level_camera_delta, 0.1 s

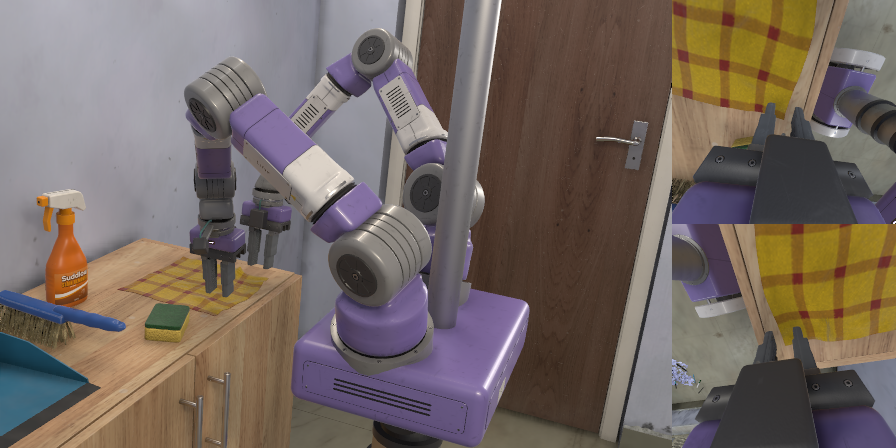R -108 616 1616, -5 99 -13, -92 0 38, 26. L -174 616 1459, 6 99 13, 93 0 -38, 26. Camera 668, 3 31 95, 100 -8 0

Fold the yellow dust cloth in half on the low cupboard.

R500518501 L499518501
